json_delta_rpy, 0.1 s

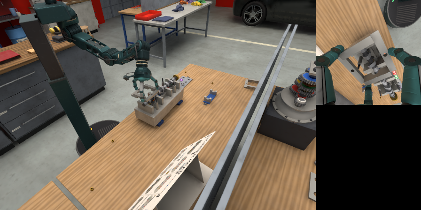R 291 -567 224, 0 0 -100, 61 79 0, 122, tips 0 -74 153, 53 31 153, -64 37 153. Base. Camera -35 -1304 799, 37 67 -65, 85 -52 -6

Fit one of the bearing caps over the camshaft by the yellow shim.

{"arm": {"position": {"x": 6.1, "y": 1.1, "z": -7.4}, "grip": 0.73, "index": {"index_x": 0.8, "index_y": 0.9, "index_z": 0.9}, "middle": {"middle_x": 0.7, "middle_y": 0.6, "middle_z": 1.0}}}
